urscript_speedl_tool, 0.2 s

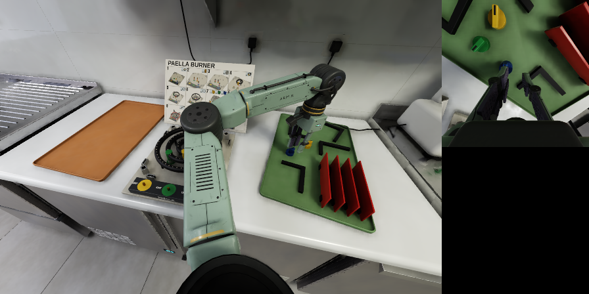R 288 417 455, 0 100 -1, 34 -1 -94, 27. Base. Head 11 43. Camera 488, 0 68 73, 100 0 0

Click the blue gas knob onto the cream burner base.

speedl(in_tool([0.019, -0.071, 0.003, -0.01, -0.01, -0.05]), a=5)
rq_move(199)
set_base([0.000, -0.002, 0.00])
set_head([0.00, 0.00])
